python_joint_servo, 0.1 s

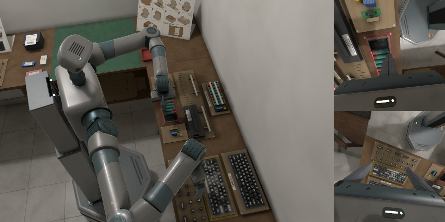R joints 44 100 -27 124 -74 100 -150, 356 -532 1049, 0 0 -100, 0 100 0, 128. L joints 84 15 -95 120 -98 94 4, 438 12 854, 2 11 -99, -98 20 0, 0. Torso joints 666. Base. Camera 119 -959 2191, 20 57 -80, 93 -37 -4
right.servo_j([0.764, 1.744, -0.474, 2.164, -1.299, 1.744, -2.627])
right.gripper.move(0.128)
left.servo_j([1.466, 0.260, -1.662, 2.100, -1.712, 1.633, 0.076])
left.gripper.move(0.000)
torso.move(0.666)
base.move(0.000, 0.000, 0.000)

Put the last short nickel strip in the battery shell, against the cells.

right.servo_j([0.765, 1.745, -0.476, 2.164, -1.298, 1.742, -2.628])
left.servo_j([1.463, 0.255, -1.662, 2.098, -1.716, 1.630, 0.078])
